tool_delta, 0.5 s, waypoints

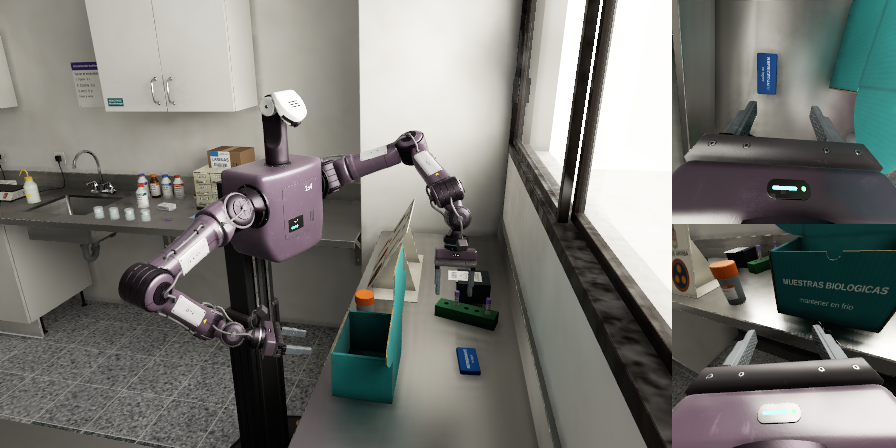R -114 780 1166, 93 29 21, 22 0 -97, 80. L 313 637 1185, -5 97 -23, -99 -1 16, 76. Base. Camera 837, -1 34 94, 100 3 0

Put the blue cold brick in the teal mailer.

R500500500500500500500 L504452655503510496500 B500500500
